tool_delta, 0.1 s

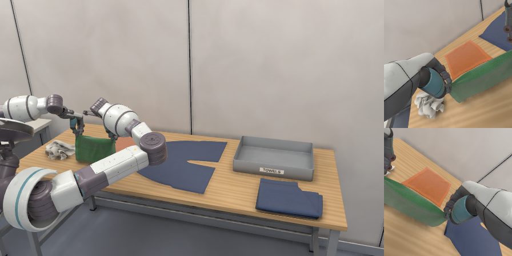R -468 799 1741, 0 100 0, 29 0 96, 0, tips 23 53 152, 30 70 155, 6 63 153. L -694 802 1813, 1 100 0, -30 1 -95, 1, tips 21 -50 151, 30 -71 153, 6 -71 154. Base. Camera 1799, -1 40 92, 100 2 0

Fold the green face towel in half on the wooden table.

R500486513500500500500t500511496i500487495m500499500 L500514513500500500499t502494498i500505498m500501500 B500500500
